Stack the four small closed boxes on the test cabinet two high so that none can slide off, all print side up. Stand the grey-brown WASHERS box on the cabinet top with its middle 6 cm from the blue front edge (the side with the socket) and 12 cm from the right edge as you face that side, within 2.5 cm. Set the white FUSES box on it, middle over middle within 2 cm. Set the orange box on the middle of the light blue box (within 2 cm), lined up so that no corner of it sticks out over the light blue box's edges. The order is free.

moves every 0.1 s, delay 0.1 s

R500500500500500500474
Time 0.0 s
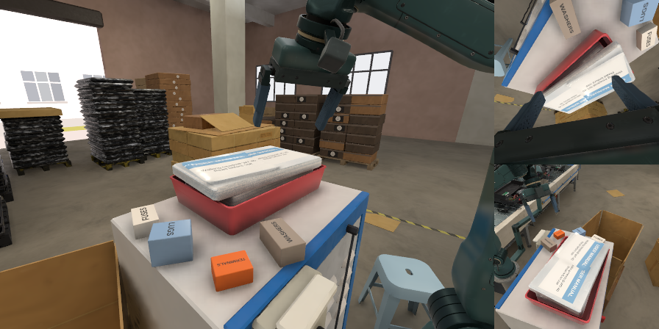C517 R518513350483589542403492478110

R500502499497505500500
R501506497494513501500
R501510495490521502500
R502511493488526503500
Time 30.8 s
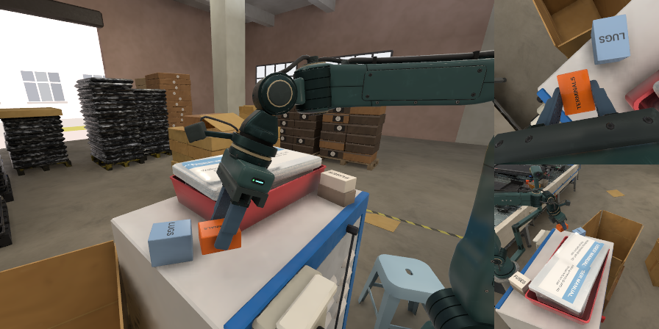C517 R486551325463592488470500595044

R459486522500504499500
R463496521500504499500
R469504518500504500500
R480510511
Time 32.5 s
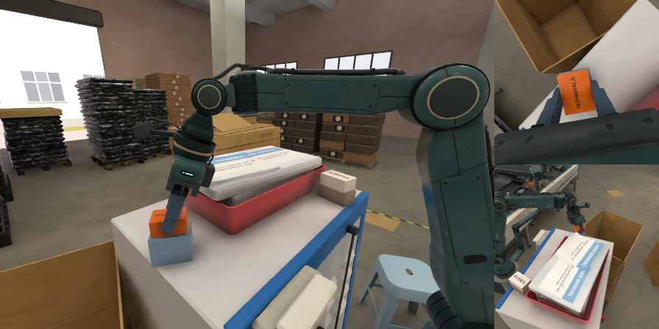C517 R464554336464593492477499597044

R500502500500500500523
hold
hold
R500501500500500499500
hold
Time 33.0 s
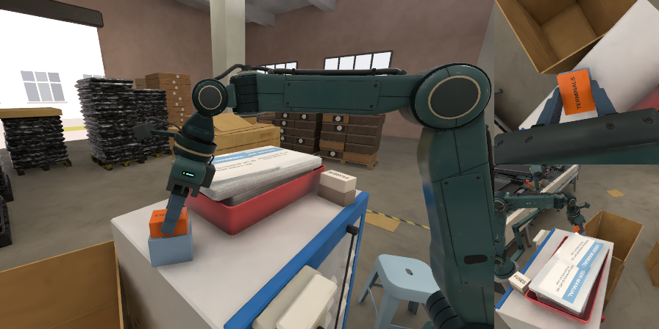C517 R464554336464593492477500597052

hold
R500500500
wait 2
R503488501500500500540
R508475501500501500540
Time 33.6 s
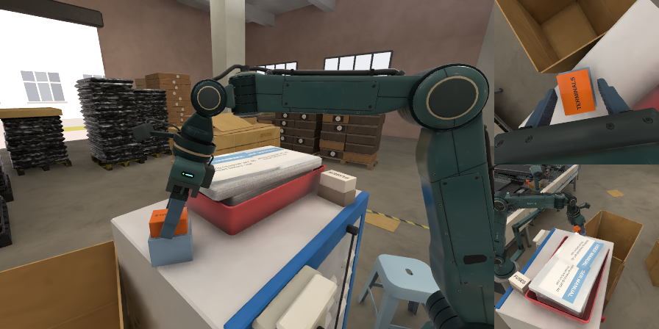C517 R465553337465593492477500597067

R514466501500503501540
R520464499500507503540
R526465496499511505530
R528470494499513505500
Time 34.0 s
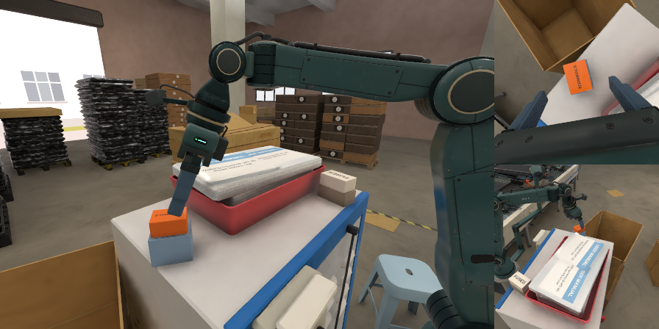C517 R473538336460592495486499599107

R526476494499512504500
R522482495499510503500
R518486496500509502500
R514489497500507501500
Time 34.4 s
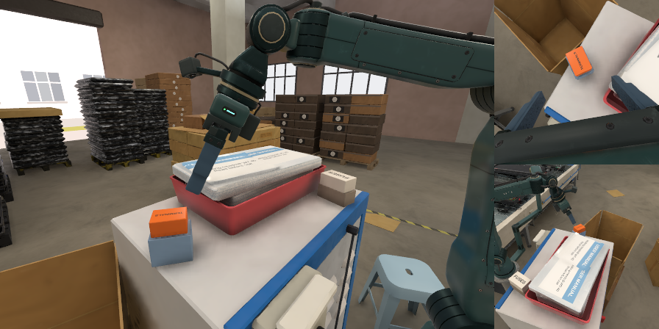C517 R482530334455589500501500600110

R508494498
hold
R500500500500500500500
hold
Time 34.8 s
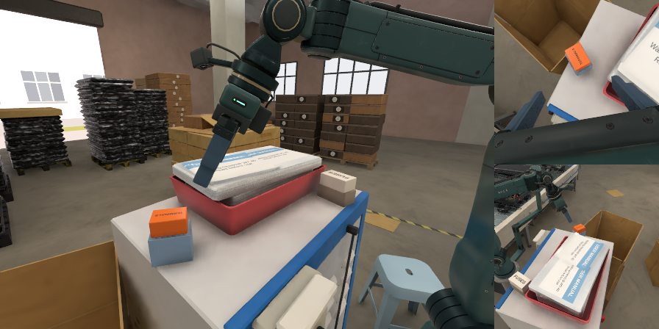C517 R485528333455589502505500600110

hold
hold
hold
hold
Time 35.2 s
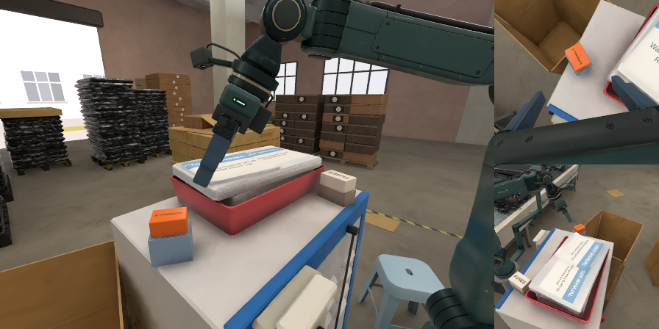C517 R485528333455589502505500600110

hold
hold
hold
hold
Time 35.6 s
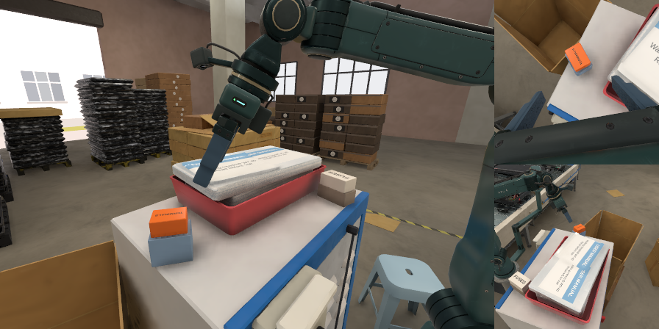C517 R485528333455589502505500600110

done
